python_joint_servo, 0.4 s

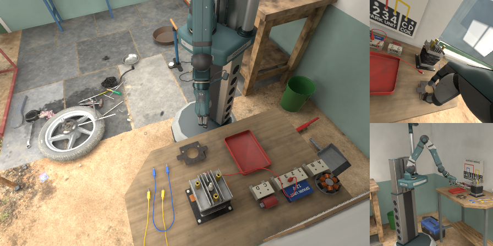R joints -42 24 135 -21 15, 389 328 958, -4 17 -98, 86 50 6, 13, tips 15 27 125, 16 66 125, 6 44 74. Torso joints 695. Base. Camera 760 624 1631, -38 -43 -82, -71 71 -5
arm.servo_j([-0.733, 0.424, 2.360, -0.363, 0.260])
arm.gripper.move(0.013)
arm.move_thumb(0.015, 0.027, 0.125)
arm.move_index(0.016, 0.066, 0.125)
arm.move_middle(0.006, 0.044, 0.074)
torso.move(0.695)
base.move(0.000, 0.000, 0.000)

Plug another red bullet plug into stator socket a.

arm.servo_j([-0.728, 0.676, 2.097, -0.348, 0.404])
arm.move_index(0.015, 0.066, 0.125)
arm.move_middle(0.006, 0.044, 0.075)
